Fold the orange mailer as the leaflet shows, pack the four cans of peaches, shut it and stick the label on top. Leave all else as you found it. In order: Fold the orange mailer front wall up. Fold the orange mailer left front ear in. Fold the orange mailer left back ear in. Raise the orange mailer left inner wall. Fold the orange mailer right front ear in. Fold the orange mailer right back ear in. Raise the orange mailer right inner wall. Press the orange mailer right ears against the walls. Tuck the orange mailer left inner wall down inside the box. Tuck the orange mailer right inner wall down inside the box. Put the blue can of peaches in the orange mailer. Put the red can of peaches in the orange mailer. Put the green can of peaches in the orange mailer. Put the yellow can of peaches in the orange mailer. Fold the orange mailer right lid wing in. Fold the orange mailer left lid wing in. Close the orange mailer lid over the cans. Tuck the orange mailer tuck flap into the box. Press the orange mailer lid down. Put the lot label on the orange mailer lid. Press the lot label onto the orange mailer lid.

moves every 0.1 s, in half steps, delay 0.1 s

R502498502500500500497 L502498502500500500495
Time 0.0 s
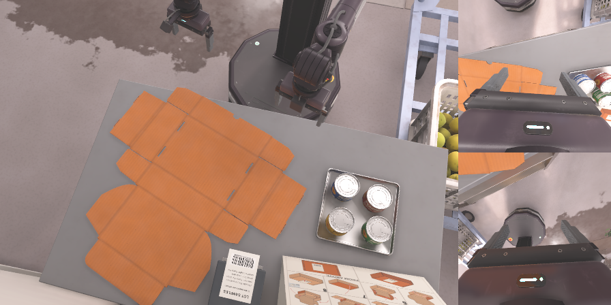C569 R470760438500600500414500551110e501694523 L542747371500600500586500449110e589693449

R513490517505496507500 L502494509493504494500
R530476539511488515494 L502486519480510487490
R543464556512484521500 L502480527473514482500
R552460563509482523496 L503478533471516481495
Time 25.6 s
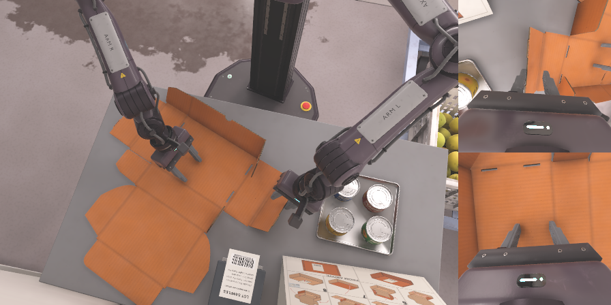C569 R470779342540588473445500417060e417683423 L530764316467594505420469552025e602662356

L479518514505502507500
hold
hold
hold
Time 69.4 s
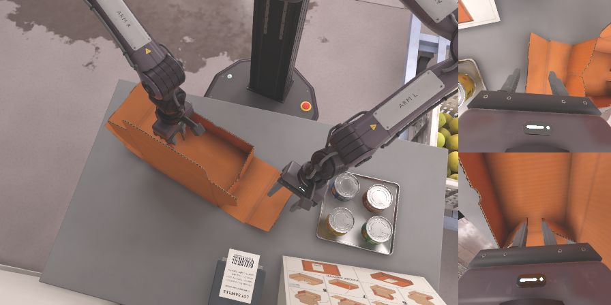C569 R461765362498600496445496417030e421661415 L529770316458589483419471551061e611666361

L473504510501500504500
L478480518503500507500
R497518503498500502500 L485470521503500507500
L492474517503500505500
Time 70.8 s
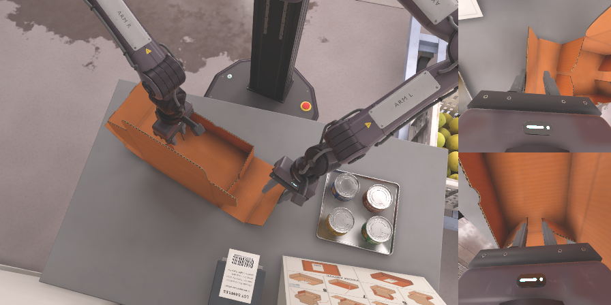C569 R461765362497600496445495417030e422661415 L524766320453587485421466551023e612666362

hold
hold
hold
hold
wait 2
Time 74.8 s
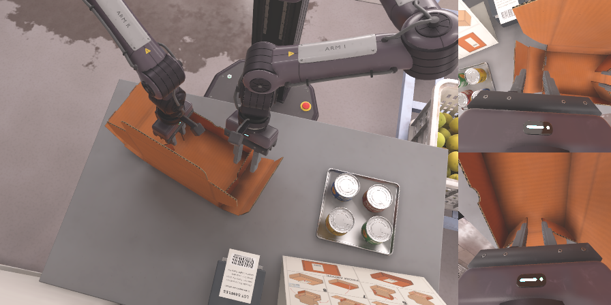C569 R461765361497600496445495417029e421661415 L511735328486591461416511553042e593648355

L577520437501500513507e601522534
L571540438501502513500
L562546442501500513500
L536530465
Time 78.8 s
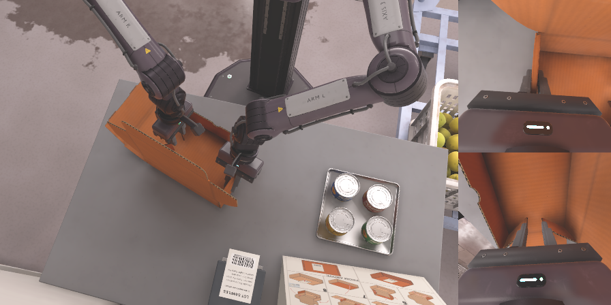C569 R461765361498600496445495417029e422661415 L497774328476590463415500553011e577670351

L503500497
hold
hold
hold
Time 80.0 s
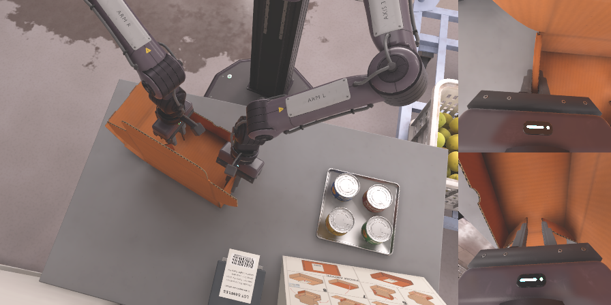C569 R461765361497600495445495417029e422661415 L497775328476589462416500553010e577670351

L502534498
L503532497
hold
hold
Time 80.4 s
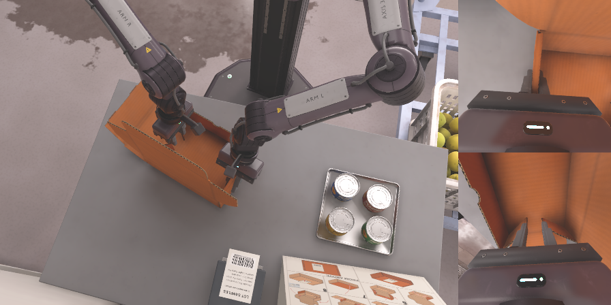C569 R461765361497600495445495417029e422662415 L498776328477590464415500553009e576671351

L501534496
L501538496
L501538496
hold
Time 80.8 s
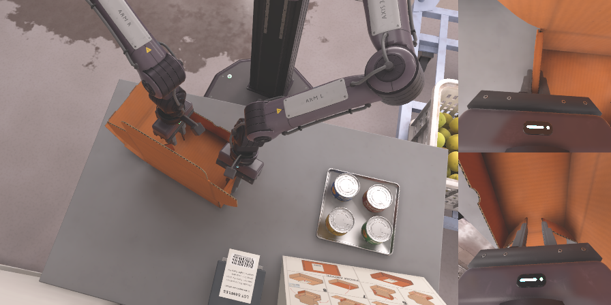C569 R461765361497600495445495417029e422662415 L498776328478591465415500553010e575671351

hold
L501540494
L501542494
L501544494
L499542494
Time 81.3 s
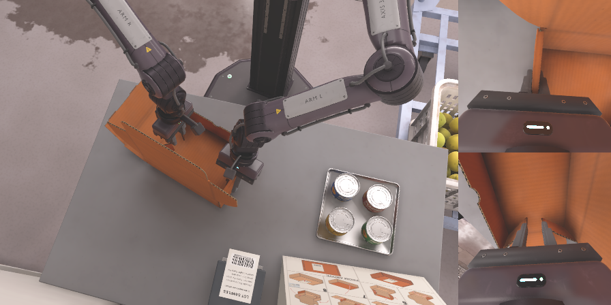C569 R461765361497600495445494417029e422662415 L498777328478591466415500553010e575671351

hold
hold
L499528494
L499516494
L497502493
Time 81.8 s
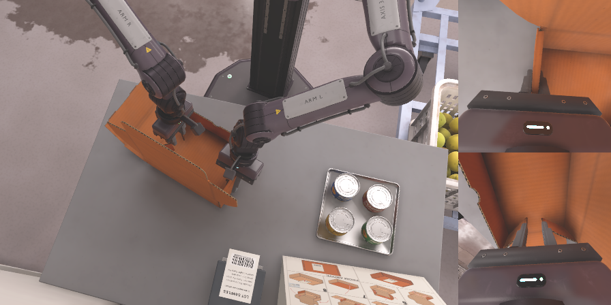C569 R461765361498600496445495417029e422662415 L498777328478592466415500553010e575671351

L497492493488502508510e510494500
L497490495490502506505e504492501
hold
hold
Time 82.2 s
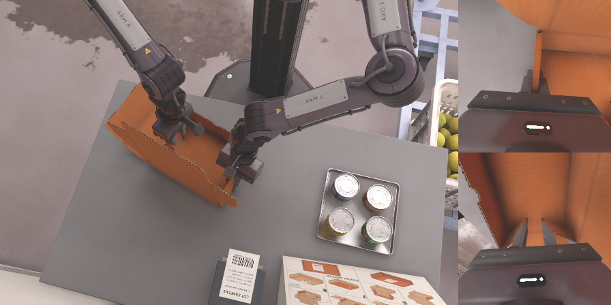C569 R461765361498600496445495417029e422661415 L498776328477591464416500554015e576670350

hold
hold
hold
R497514503502500498500 L500500498
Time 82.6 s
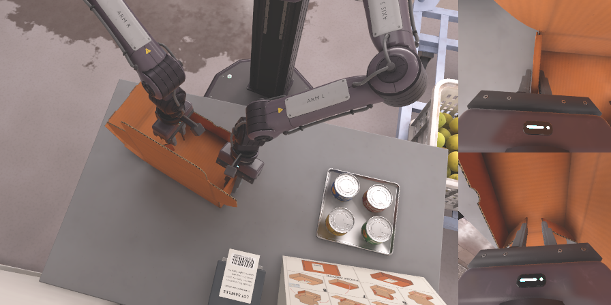C569 R461765361497600496445495417030e422661415 L497775328476590463416500554015e577669350

R497508503507500495500 L502498498
R497504505510500494500 L502496498
R499500506510500494500 L502494498
hold
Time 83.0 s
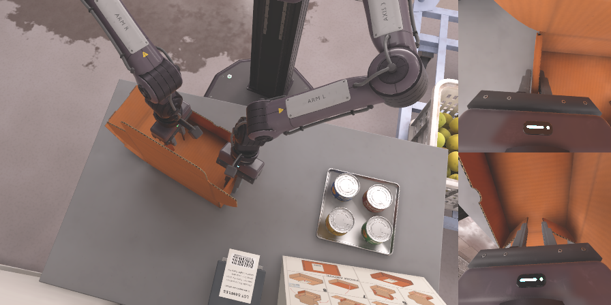C569 R461764361502600502445503417029e422661415 L498775327476590463416500554015e577669351

L500496502
hold
hold
hold
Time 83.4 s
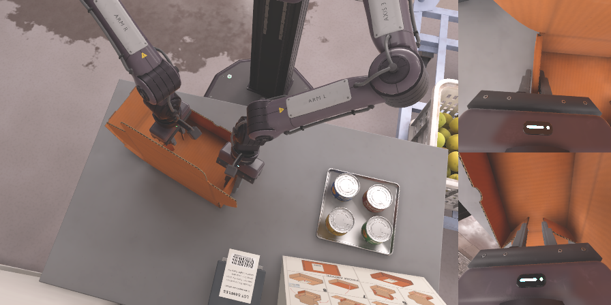C569 R461764362502600503445503417030e422661415 L497774327476589462416500554015e577669351

L502500500498500500497
hold
hold
hold
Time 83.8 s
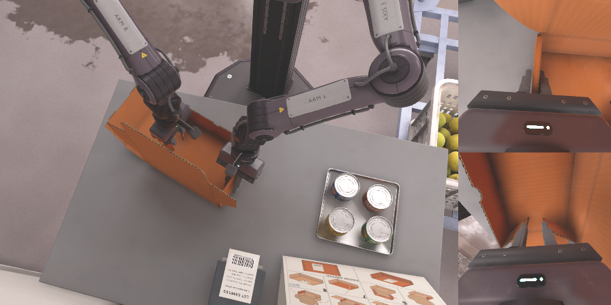C569 R461764362502600502445503417030e422661415 L498774327476589462416500554012e577669351

L500500502500500500497
hold
L502500500500500500497
hold
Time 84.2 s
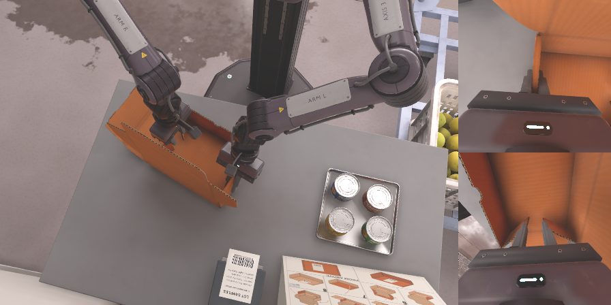C569 R461764362502600502445503417029e422661415 L497774327476589462416500554009e577669351

hold
L502508500
L502516502
L502524500
L502532500
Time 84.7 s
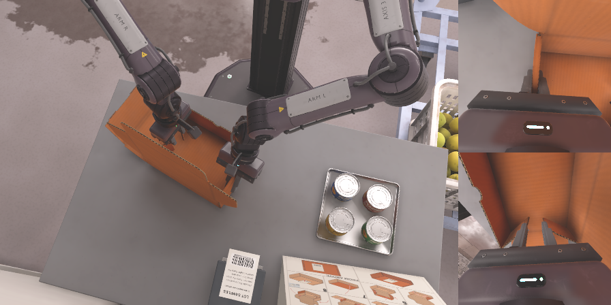C569 R461764362502600502445503417029e422662414 L497774327475589461416500554009e577669351

L502540502
L502544502
L502542502502500498507
R498506500
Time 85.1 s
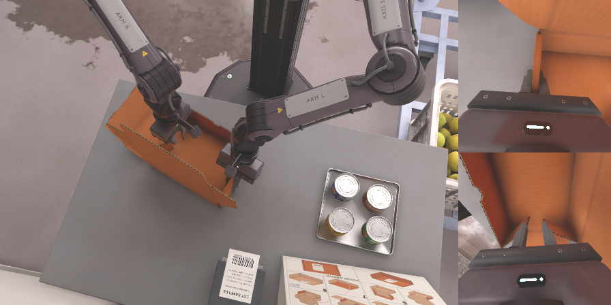C569 R461764362502600502445503417030e423662414 L498776327477590463416500554010e576670351

hold
hold
hold
hold
R493468503500494502500 L498520498
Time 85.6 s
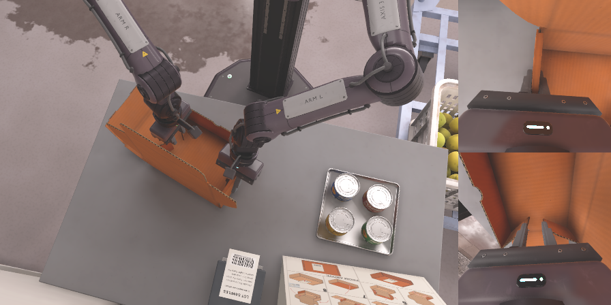C569 R461764362502600502445503417029e423662414 L498776328478591464416500554010e575671351

R487434505499488504503 L498512498
R484432507498478508500 L498510498
R483448513498470510504
R476462515497466512500e495460511
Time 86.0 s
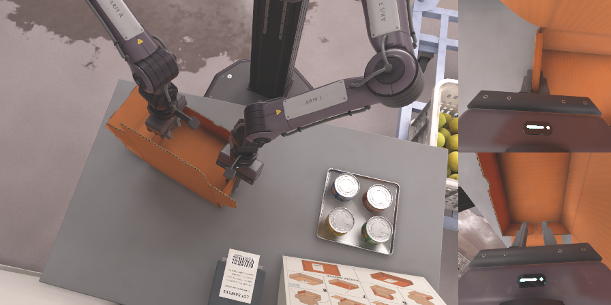C569 R458753363498600501456500410033e420653417 L498776328478591465416500554010e576670351

R467472519497466512500
R464480523497466512500
R460488524497466512503
R458490524497466512500
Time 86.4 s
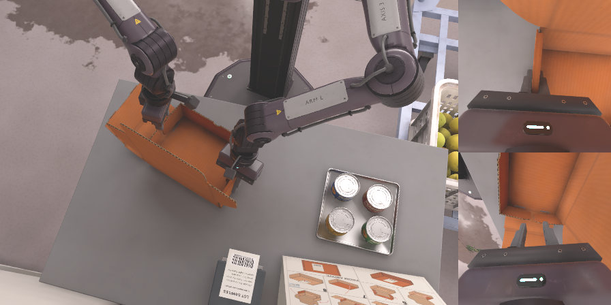C569 R451747367489599497481495402037e416647422 L498776328478591465416500554010e576670351

R458492524497466512500
R460492522497464512500
R460494524497466512503
R460494524497466512500e482482535
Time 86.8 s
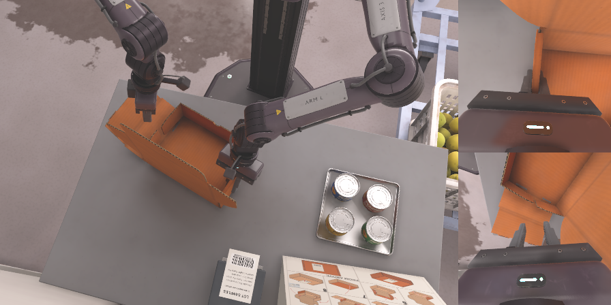C569 R442745372482598490509492401040e411643430 L498776328478591465416500554010e576670351

R458494526497466512500
R460492524497466512500
R460492524497466512504e473502547
R460492524497466512500e472506551
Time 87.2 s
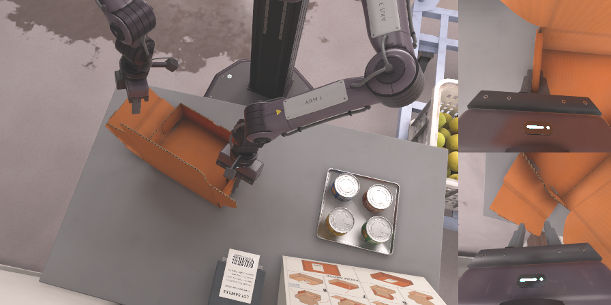C569 R433743377477596483535492407044e406641440 L498776328478591465416500554010e576670351

R458494524497466512500e468516561
R458500522497464512500e467532565
R459506520497466512503e471536565
R462516516497466512500e476542562
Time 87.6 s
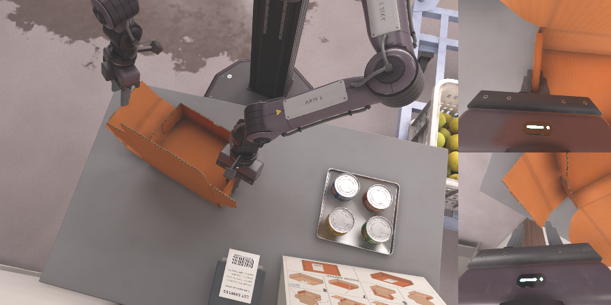C569 R423743382475593474559494420047e399647454 L498776328478591465416500554010e576670351

R466526513497466512500e481544559
R472536508497466512500e486546556
R475542503497466512500e490542545
R473556500498474508500e493542531
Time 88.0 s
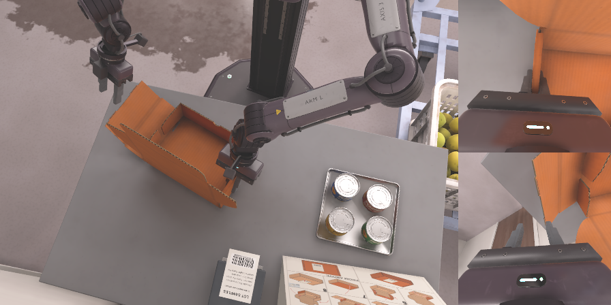C569 R415750385475590465578498438047e395656466 L498776328478591465416500554010e576670351

R471564500497484503500e497538524
R480544500e496522509
R494514499500498502500e500508498
hold
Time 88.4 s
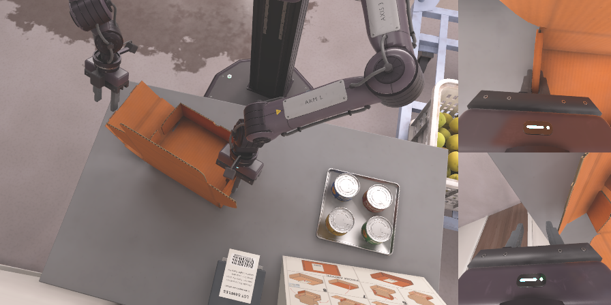C569 R410760384476589462584500446047e395661469 L498776328478591465416500554010e576670351

hold
R502498500
hold
R516494491
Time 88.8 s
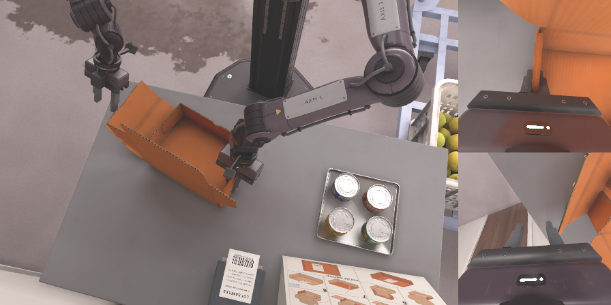C569 R410760384475589462584500446047e395662469 L498776328478591465416500554010e576670351

R539482474
R555472463
R562468460500500500503
R564472459500500500503
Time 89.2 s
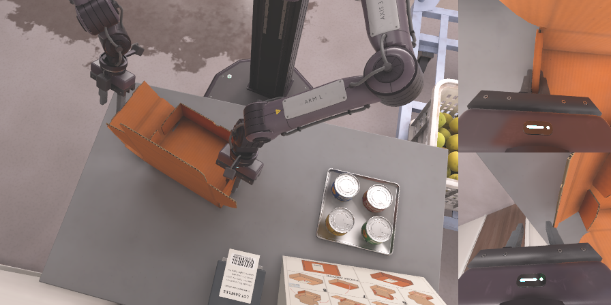C569 R419756379476589462584500446047e396660459 L498776328478591465416500554010e576670351

R565478457500500500503e521486421
R567486457500500500503
R569490456
R567500457
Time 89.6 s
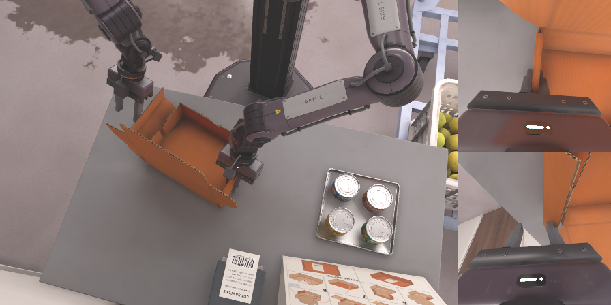C569 R433751370476589461584500446049e402658442 L498776328478591465416500554010e576670351

R567510457
R562526460
R552544466
R535554479e535526454
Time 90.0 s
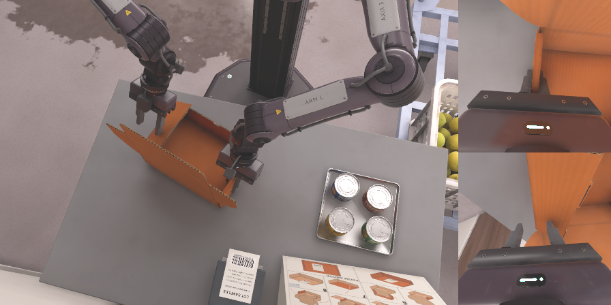C569 R447754361476589461584499446050e410662427 L498776328478591465416500554010e576670351

R516554491
R502552498
R496552501
R489552504
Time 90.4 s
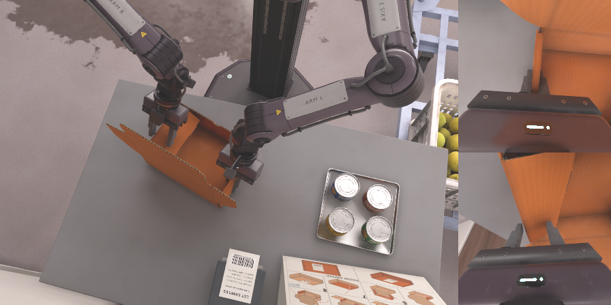C569 R450765359476589461584500446050e413667423 L498776328478591465416500554010e576670351

R482548506
R480534508
R486518507
hold
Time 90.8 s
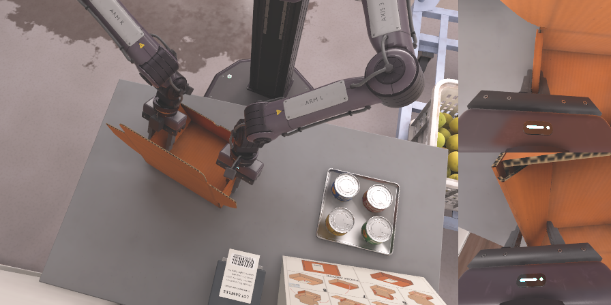C569 R447774360476589461584499446050e412671425 L498776328478591465416500554010e576670351

hold
hold
R498502502500500502497
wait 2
R498502502
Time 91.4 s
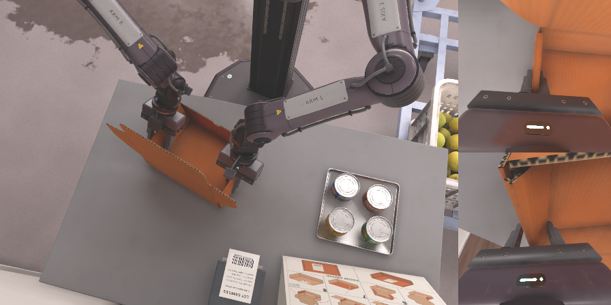C569 R447774360476589462584500446050e412671425 L498776328478591465416500554010e576670351

hold
R498502502500500500497
hold
R498502502500498502497
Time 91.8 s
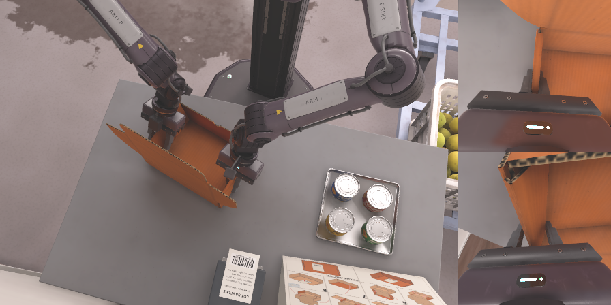C569 R447774360476589462584500446044e412671425 L498776328477591465416500554010e576670351

hold
R498502502500500502497
hold
R498502502500500500497
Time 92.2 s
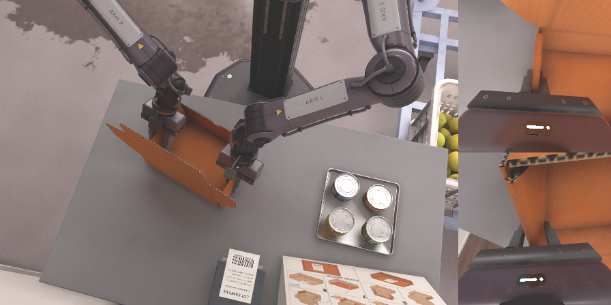C569 R447774360476589462584500446039e413671425 L498776328477591465416500554010e576670351

L498510498493500505500
R498502502498500502497
hold
R497502503500500502497
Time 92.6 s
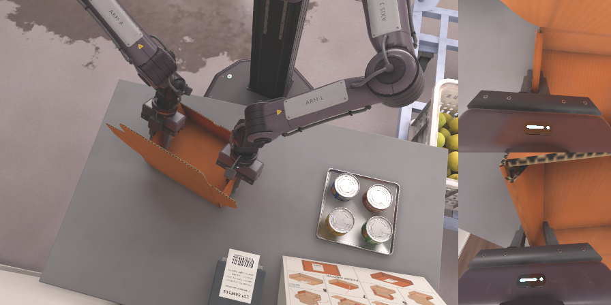C569 R447774360476589462584499446034e412671425 L498776328477591465416500554010e576670351

hold
R497502503500500502497
hold
R495502503500500502497
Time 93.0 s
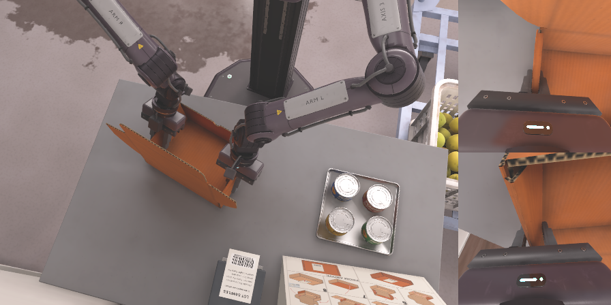C569 R447774360476589462584499446030e412671425 L498776328477591465416500554010e576670351

hold
R495502503500500502497
hold
R495502503500500502497
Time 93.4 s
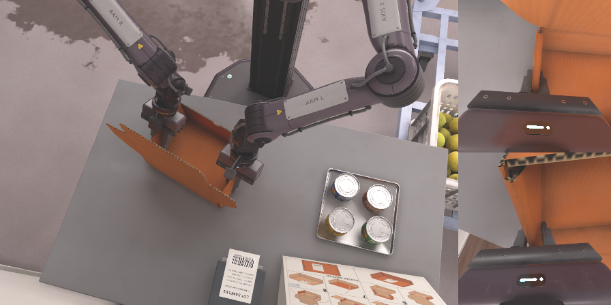C569 R447774360477589462584499446026e412671425 L498776328477591465416500554010e576670351

hold
R495500503500500502497
hold
R493502503500500502497
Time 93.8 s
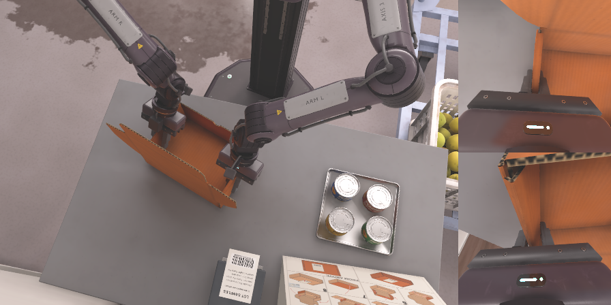C569 R447774360477589462585499447022e412671425 L498776328477591465416500554010e576670351

hold
R493500503501500504497
hold
R493500503500500502497
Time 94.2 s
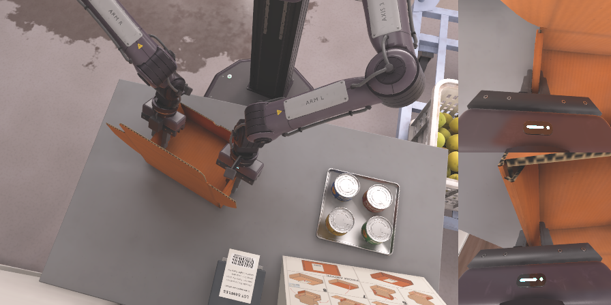C569 R447774360477589462585500447020e412671425 L498776328477591465416500554010e576670351

hold
hold
R495500503500500502497
R495500503500500502495
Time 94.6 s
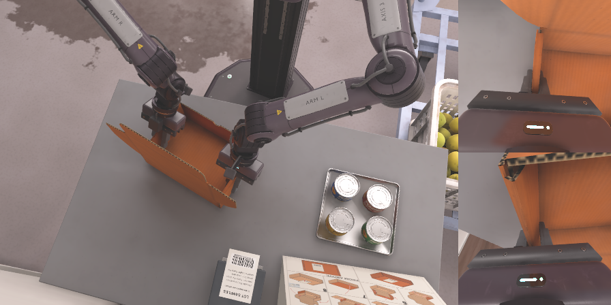C569 R447774360477590462584499447018e412671425 L498776328477591465416500554010e576670351

R496500501500500502505
R498500502500500502505
R498500502500500502505
R498500502498500502505
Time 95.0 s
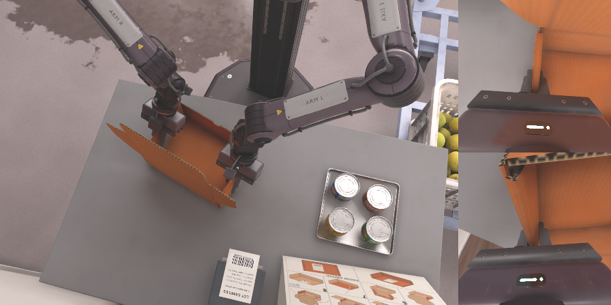C569 R447774360476590462584500446016e413671425 L498776328477591465416500554010e576670351

R498500500498498502505
R498500500500498502505
hold
R500500500500500500505
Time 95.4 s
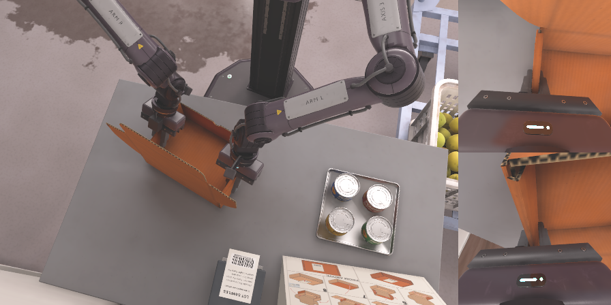C569 R446774360476589462584500446014e412671425 L498776328477591465416500554010e576670351

hold
R500500500498500502505
hold
R500500498500498502505
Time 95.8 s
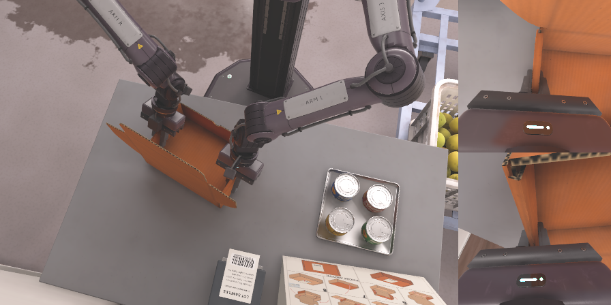C569 R446774360476589462584500446013e412671425 L498776328477591465416500554010e576670351

hold
R502500498498500500505
R502500500
R502500500500500500505
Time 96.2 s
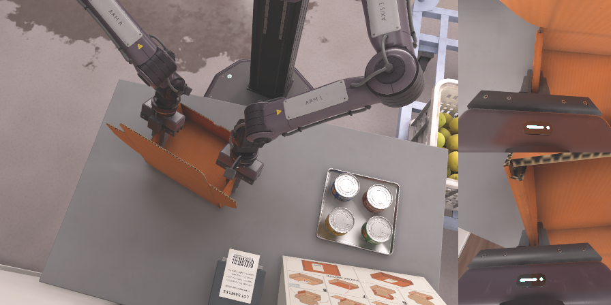C569 R446774360476589462584500446011e412671425 L498776328477591465416500554010e576670351

hold
R502500498500498500505
hold
R502500498500500500505
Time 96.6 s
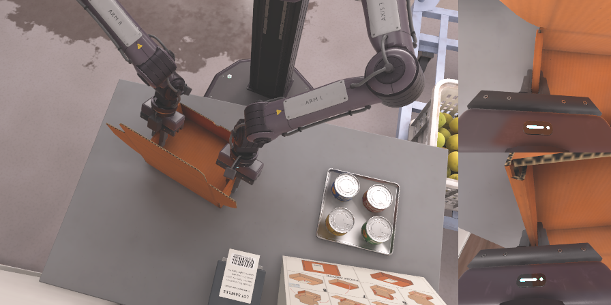C569 R446774360476589462584500446010e412671425 L498776328477591465416500554010e576670351

hold
R504500499500500500505
R504502499500500500507
R504508499
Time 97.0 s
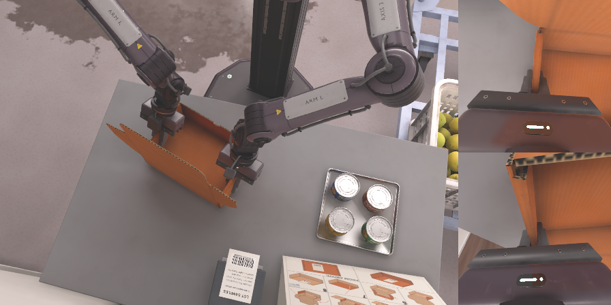C569 R446774360476589462584500446010e412671425 L498776328477591464416500554010e576670351

R504516499
R504524499
R504532499
R504536499
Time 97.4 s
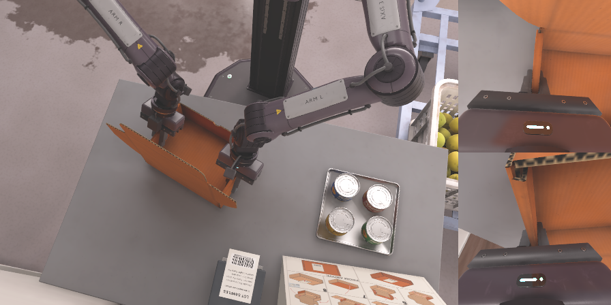C569 R446775361476590463584500446010e413672425 L498776328477591464416500554010e576670351

R503538497
hold
R501532496
Re508512493
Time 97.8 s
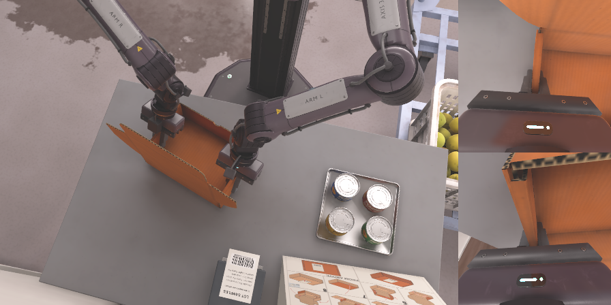C569 R446777361477591465584500446010e413672425 L498776328478591464416500553010e575671351

hold
R501530494490498506500
hold
hold
L500502498500500500500
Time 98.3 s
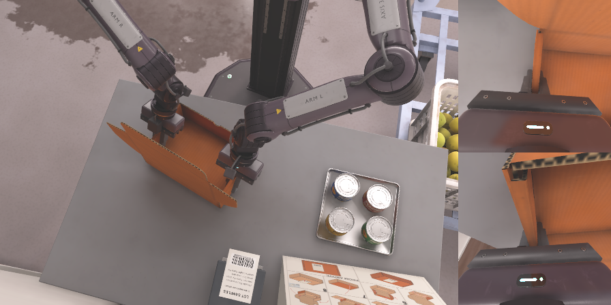C569 R446777361478591466584500446010e413672424 L498776328477591464416500553010e576671351

hold
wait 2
L500502498500500500500
hold
hold
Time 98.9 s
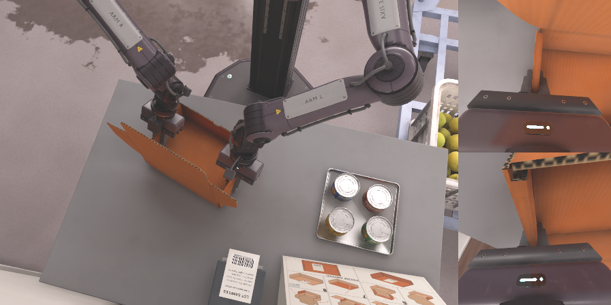C569 R446777361478591466584500446010e413672424 L498776328478591466416500554010e575671351

hold
L500502498500500500500
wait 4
R501530494490498506520 L500502498500500500521
hold
hold
hold
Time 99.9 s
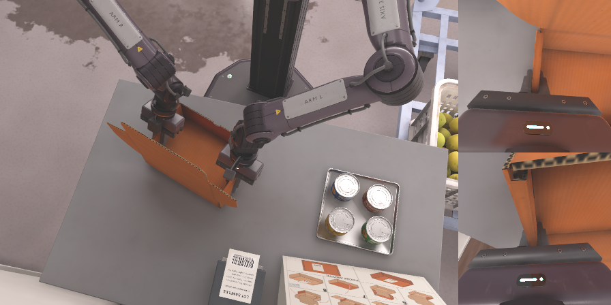C569 R446777361478591466584500446010e413672424 L498776328478592466416500554015e575670351

hold
R499528496 L500502498
hold
hold
R506494510 L510476512495500503500
